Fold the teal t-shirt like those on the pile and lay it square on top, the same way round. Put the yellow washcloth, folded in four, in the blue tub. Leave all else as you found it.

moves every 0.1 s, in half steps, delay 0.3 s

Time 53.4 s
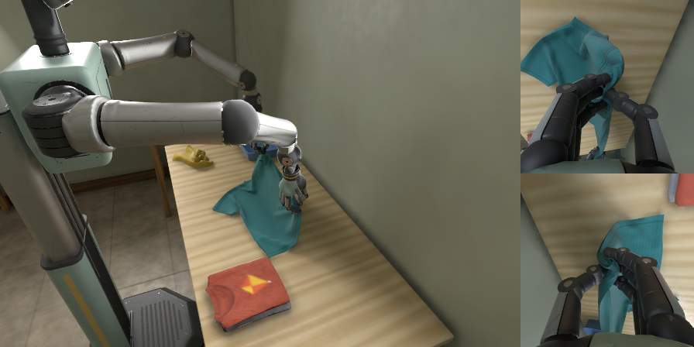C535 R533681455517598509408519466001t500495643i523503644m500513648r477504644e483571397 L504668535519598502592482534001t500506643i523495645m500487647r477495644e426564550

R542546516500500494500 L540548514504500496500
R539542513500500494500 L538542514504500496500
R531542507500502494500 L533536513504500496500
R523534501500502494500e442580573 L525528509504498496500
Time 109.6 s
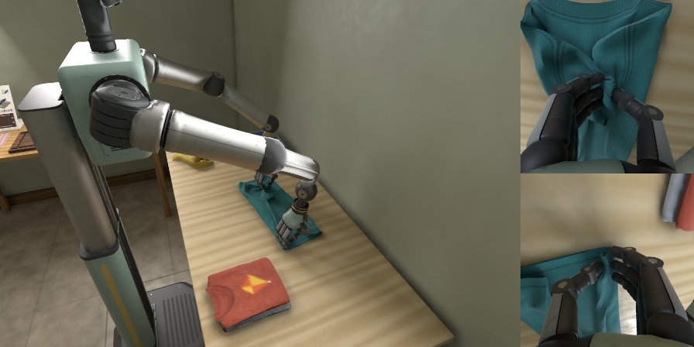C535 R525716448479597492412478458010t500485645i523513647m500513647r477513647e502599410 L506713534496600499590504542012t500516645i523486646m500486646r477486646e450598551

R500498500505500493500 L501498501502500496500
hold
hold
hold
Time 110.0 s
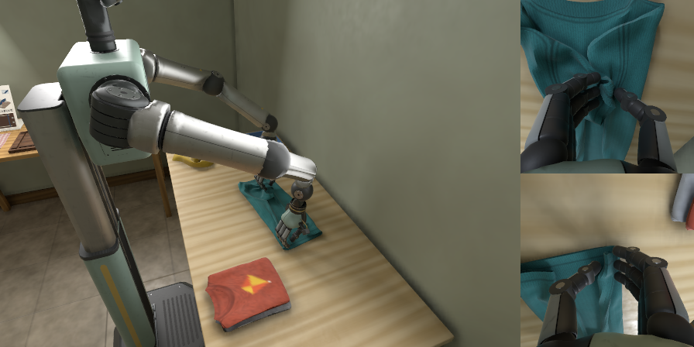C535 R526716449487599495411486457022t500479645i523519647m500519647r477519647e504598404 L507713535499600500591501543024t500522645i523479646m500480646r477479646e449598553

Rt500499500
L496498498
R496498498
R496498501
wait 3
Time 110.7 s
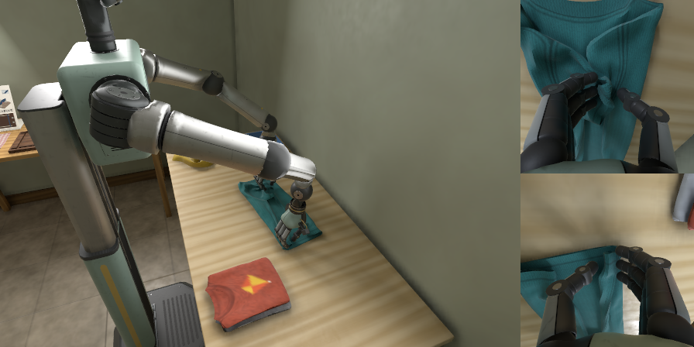C535 R526716449487599495411486457026t500477645i523521647m500521647r477521647e504598404 L507713535500600500591500542028t500524645i523478646m500478646r477478646e449598553

R500500500500500494500 L506498503502500496500m500499500r500499500
R503500500503502489500 L515500508503500492500t500501500i500499500
R507500502506502483500 L525500512505500485500r500499500
R510502505508500479500 L532500514506500480500t500502500i500498500m500498500r500498500
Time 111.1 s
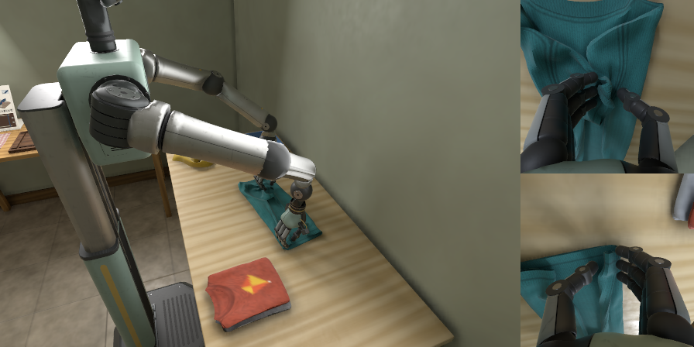C535 R526716450487599495411487457026t500477645i523521647m500521647r477521647e504598403 L507713535500600500591500542028t500524645i523478646m500478646r477478646e449598553

R514500506509500478500 L539498518508500482500
R518498511509500478500t500499500i500501500m500501500r500501500 L542498521508500482500t500502500
R526498514508500479500 L536498518506500483500i500499500m500499500r500499500
R529498514506500480500m500501500 L528498515505498485500t500502500i500498500m500499500r500499500
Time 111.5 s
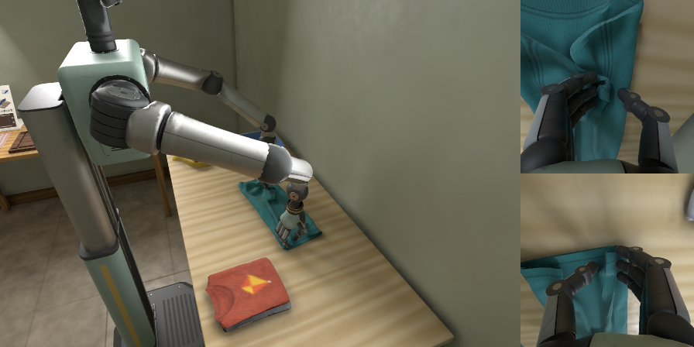C535 R529716451500600500409500458026t500477645i523521647m500521647r477521647e504597397 L514714538511599504590488542031t500525645i523476646m500476646r477476646e448598554

R528496512506500483500t500499500i500501500m500501500r500501500 L514486509502496490500m500499500r500499500
R522492507505498487500i500501500m500501500 L501472504499494496500m500498500r500498500
R515482502503496492500t500498500i500502500m500502500r500502500 L497456500499494499500t500501500i500499500
R510474499502494496500t500499500i500501500m500501500r500501500 L497446497499494499500t500502500i500499500
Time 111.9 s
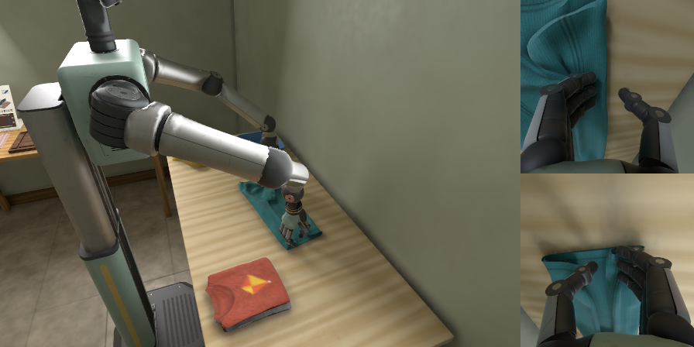C535 R535716453515599505411516458028t500476645i523522647m500522647r477522647e504597395 L522714542522597508588477542034t500527645i523475646m500475646r477475647e447599554

R507464496499494499500t500498500i500502500m500502500r500502500 L496442498499492499500i500498500m500499500r500499500e501466518
R509458492497494500500t500499500i500501500m500501500r500501500 L494446497497492500500m500499500r500499500
R509454492499494499500t500497500i500503500m500503500r500503500 L493454495497492503500t500501500m500498500r500498500
R506456489499494499500t500499500i500501500m500501500r500501500 L489462494497490506500t500501500i500499500
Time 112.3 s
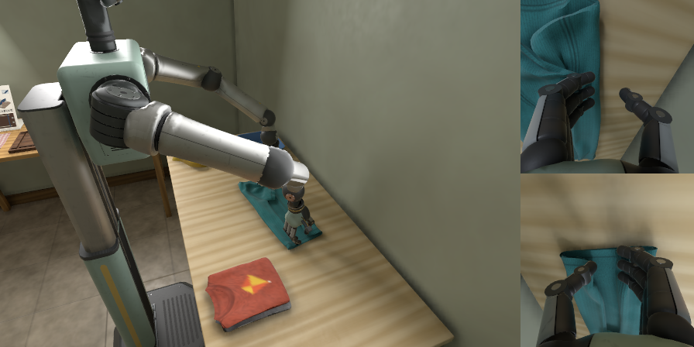C535 R539713454520598507413521456031t500475645i523523647m500523647r477523647e505594392 L522704542523597508585476547037t500528645i523473646m500473646r477473647e446593560

R506460486499492501500t500497500i500503500m500503500r500502500 L483464488497490506500t500502500i500499500
R506464486497488503500t500499500i500501500m500501500 L478468482496490504500i500499500m500499500r500499500
R508466485496486504500t500497500i500503500m500502500r500503500 L471470478494488505500i500499500m500499500r500499500
R511468482494484505500t500499500i500501500m500500499r500501500 L467470476495488507500t500501500i500499500m500499500r500499500
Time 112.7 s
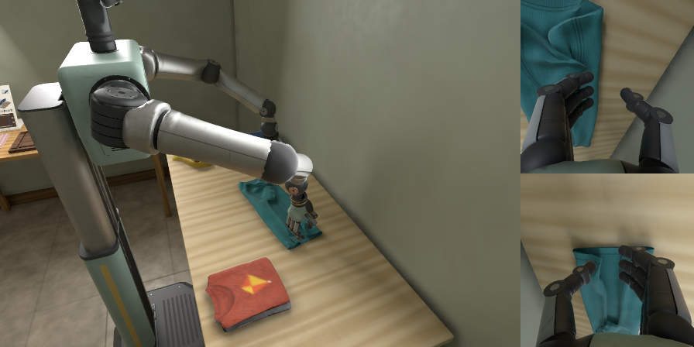C535 R541703452520598507415521451034t500473645i523525647m500525647r477525647e507588388 L520695541521598508582479553040t500529645i523472646m500472646r477472647e445588562

R511474479494486505500t500498500i500502500m500502500r500502500 L467474473497490506500t500501500i500499500m500499500r500499500
R511476479496488504500t500499500i500501500m500501500r500500499 L467480473496492504500i500499500m500499500
R506482483497490503500t500498500i500502500m500502500r500502500 L473486479496494504500
R505486487497492503500r500501500 L479490484498494504500
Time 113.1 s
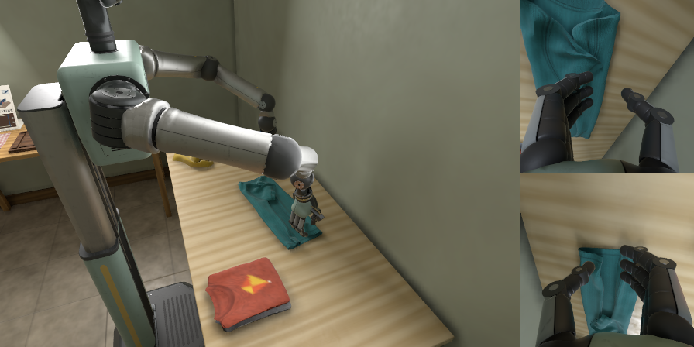C535 R543696449516599506420516442038t500471645i523527647m500527647r477527647e507583386 L514688536516599506578484560042t500531645i523471647m500471646r477471647e444586565

L489494491
hold
R497498500
L497498500
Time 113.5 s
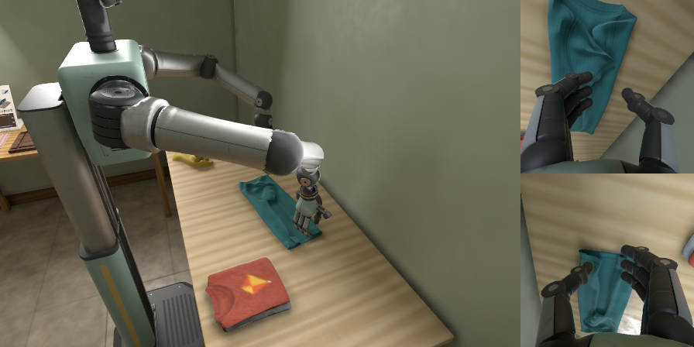C535 R545693445513599505424513436041t500470645i523529647m500528647r477528647e508581385 L509686532513599505575487564043t500531645i523470647m500470646r477470647e443585566

hold
hold
B500497500
B500489500
B500478500
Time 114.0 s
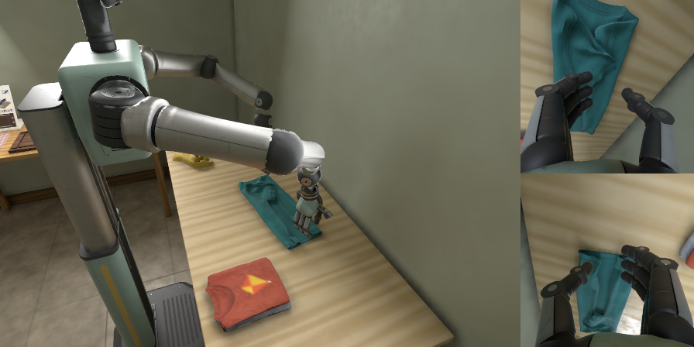C535 R545693445513599504424513436042t500469645i523529647m500529647r477528647e508581385 L509686532513599505575487564043t500531645i523470647m500470646r477470647e443585566

B500466500
B500456500
B500447500
B500442499
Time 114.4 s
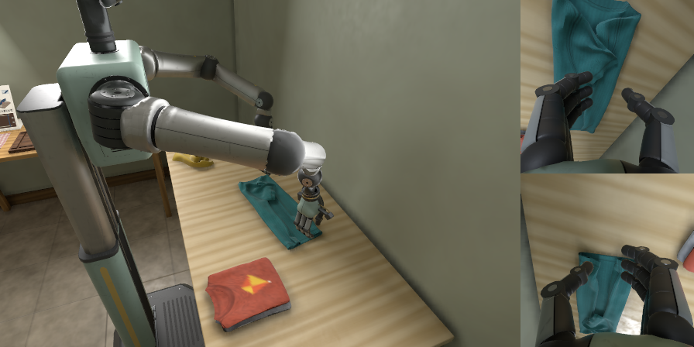C535 R547693441513599504424513436042t500469645i523529647m500529647r477528647e511581377 L511686527513599505575487564043t500531645i523470647m500470646r477470647e446585558

B500437499
B500436500
B500438500
B500441500
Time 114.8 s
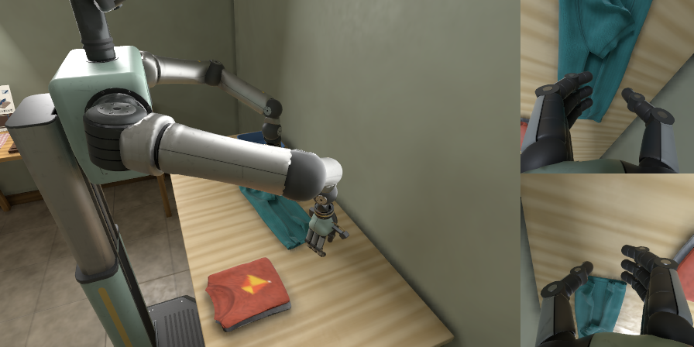C535 R555693417513599504424513436042t500469645i523529647m500529647r477528647e519581354 L520686504513599505576487564043t500531645i523470647m500470646r477470647e455585534

B500447500
B500454499
B500464499
B500474500
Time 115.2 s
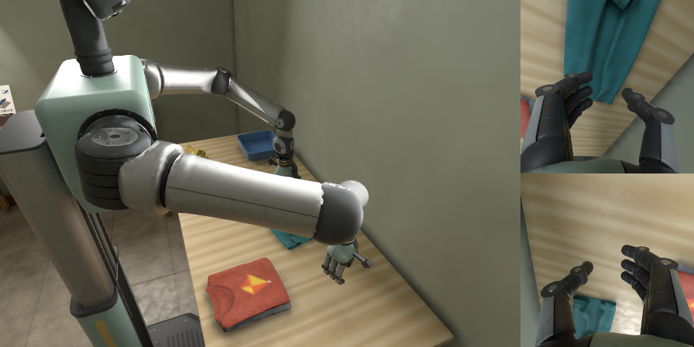C535 R564693392513599505424513436042t500469645i523529647m500529647r477528647e528581330 L529686479513599505576487564043t500531645i523470647m500470646r477470647e464585510

B500487500
hold
hold
hold
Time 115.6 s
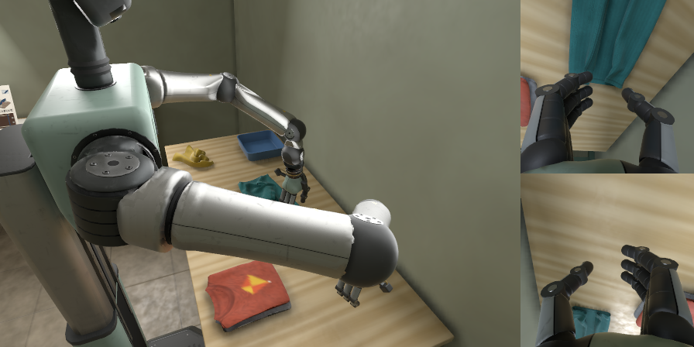C535 R569694378513599505424513436042t500469645i523529647m500529647r477528647e532581319 L534686465513599505576487564043t500531645i523470647m500470646r477470647e468585499

hold
hold
hold
hold
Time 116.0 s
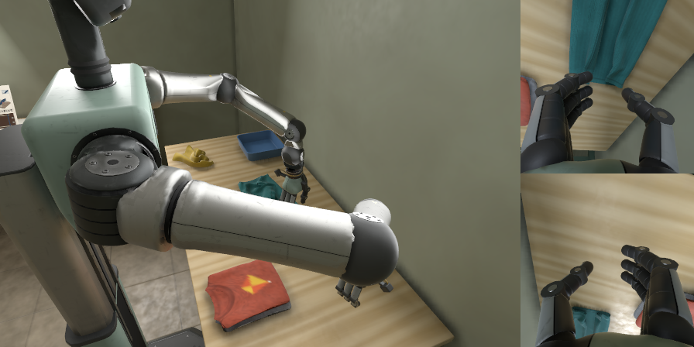C535 R569693379513599504424513436042t500469645i523529647m500529647r477528647e532581319 L533686466513599505576487564043t500531645i523470647m500470646r477470647e468585499

hold
hold
L497498500500494500500
L499500499497484500500
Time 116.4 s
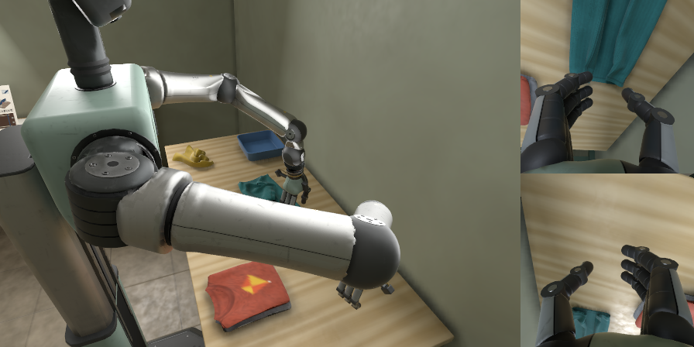C535 R569693378513599504424513436042t500469645i523529647m500529647r477528647e532581319 L534686465513599505576487564043t500531645i523470647m500470646r477470647e468585499

L499502496496476501500
L499504496496470501500
L500504494496468501500
L500508494496468501500
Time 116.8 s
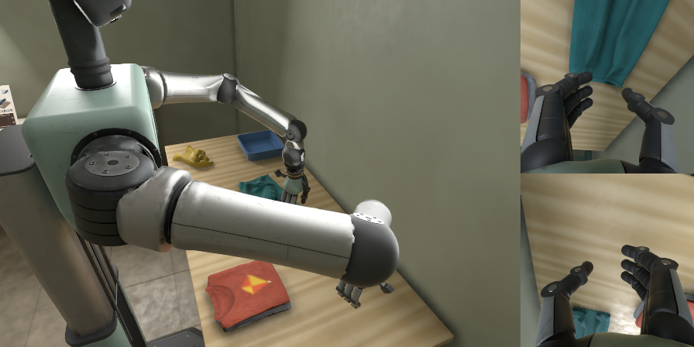C535 R569693379513599504424513436042t500469645i523529647m500529647r477528647e532581319 L534686465512599505570488570043t500531645i523470647m500470646r477470647e468586499

L502510493496466501500
L502512493497466500500
L500514494497468500500
L502516493496468501500
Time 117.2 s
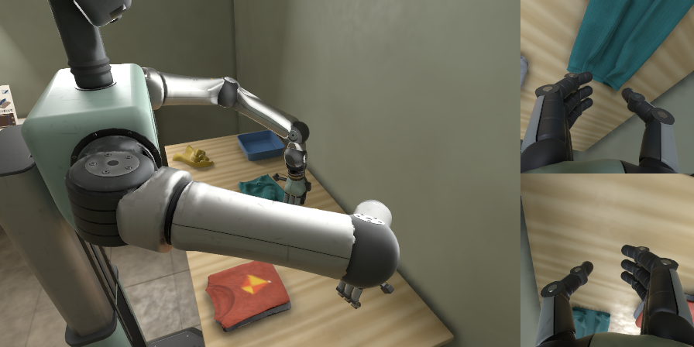C535 R569693378513599504424513436042t500469645i523529647m500529647r477528647e532581319 L534688464510599504552491585043t500531645i523470647m500470646r477470647e469589496

L503516494496466501500
L502518493496466501500
L503518492496468501500
L502520490496468501500
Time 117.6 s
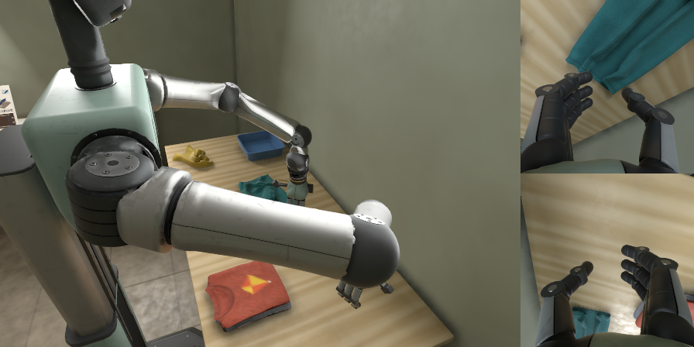C535 R569693378513599504424513436042t500469645i523529647m500529647r477528647e532581319 L535691463508600504529494596043t500531645i523470647m500470646r477470647e470593493

L500520492496468501500
L503520492497466500500
L503522492497466500500
L505524490497468503500
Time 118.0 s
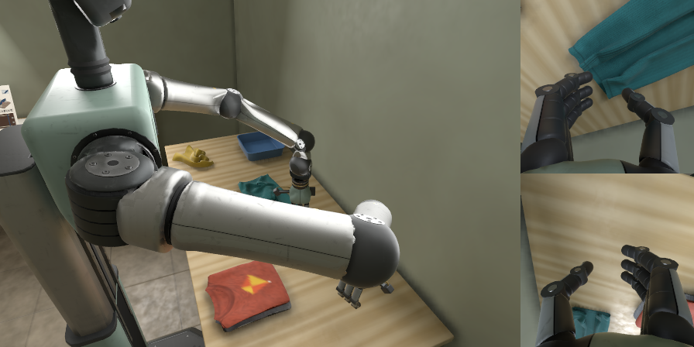C535 R569693378513599504424513436042t500469645i523529647m500529647r477528647e532581319 L536696461505600503504497600043t500531645i523470647m500470646r477470647e471597490

L505528490497468503500
L506534489497468503500
L505532490497470503500
L503530489498474504500
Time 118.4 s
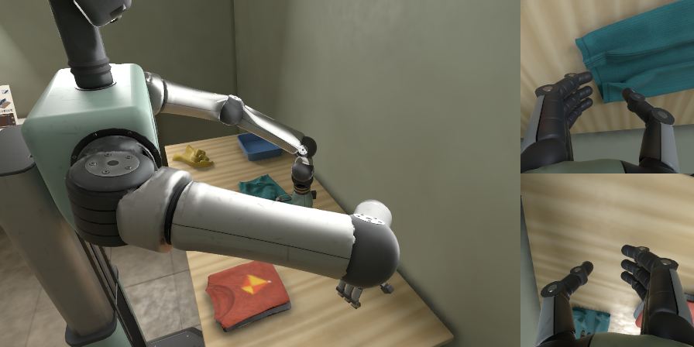C535 R569693378513599504424513436042t500469645i523529647m500529647r477528647e532581319 L538701459503600502479499598043t500531645i523470647m500470646r477470647e473601484

L503524492499478501500
L500516494500484500500
L499508499
hold
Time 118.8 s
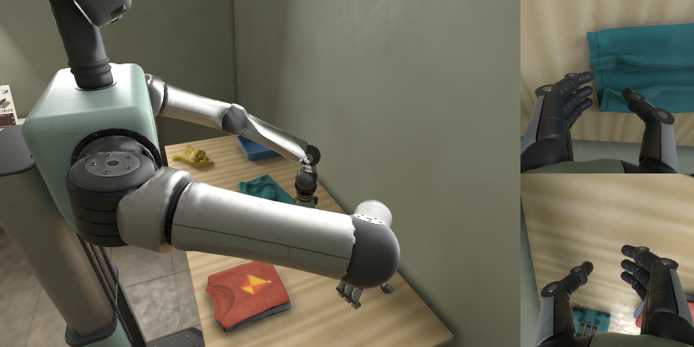C535 R569693378513599504424513436042t500469645i523529647m500529647r477528647e532581319 L539709457500600500459500591043t500531645i523470647m500470646r477470647e476605476

hold
hold
L499508501
L501518501500498500500
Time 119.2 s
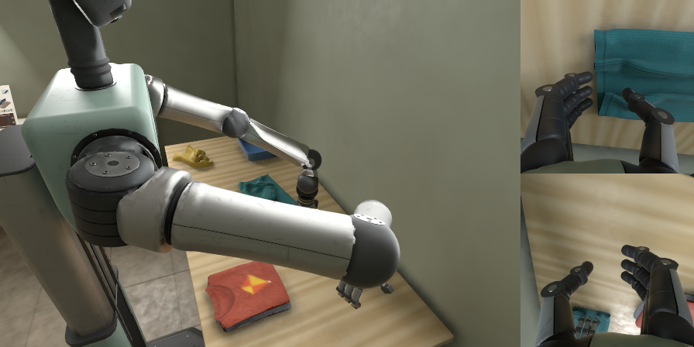C535 R569693378513599504424513436042t500469645i523529647m500529647r477528647e532581319 L540710456500600500454500589043t500531645i523470647m500470646r477470647e476606475

L500522500
L500522500
L500522500499498499500
L499520501
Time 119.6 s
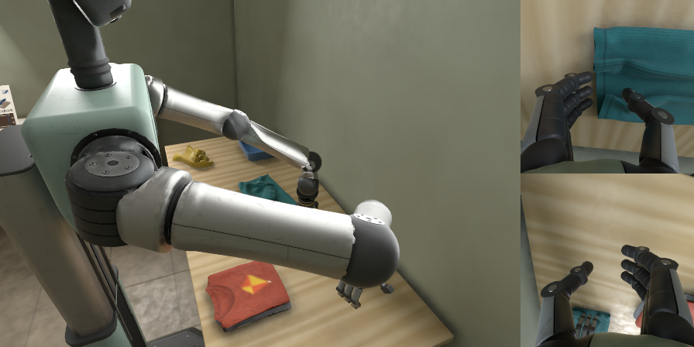C535 R569693378513599504424513436042t500469645i523529647m500529647r477528647e532581319 L540714456500600500454500589043t500531645i523470647m500470646r477470647e477607472

L499512501
L496502501500500500500
hold
hold
